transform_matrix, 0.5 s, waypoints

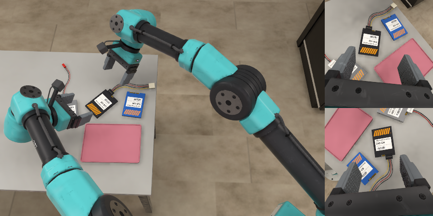R 830 -129 976, 1 64 -77, 100 -2 -1, 76. L 821 43 977, -2 -78 -63, -100 3 0, 84. Camera 355 143 1802, 30 -31 -90, -72 -69 0
right matrix: 0.016 1.000 0.006 0.830 0.765 -0.016 0.644 -0.129 0.644 -0.006 -0.765 0.976; gripper: 0.076
left matrix: -0.019 -1.000 -0.019 0.821 -0.628 0.027 -0.778 0.043 0.778 -0.003 -0.629 0.977; gripper: 0.084

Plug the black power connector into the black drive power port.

done
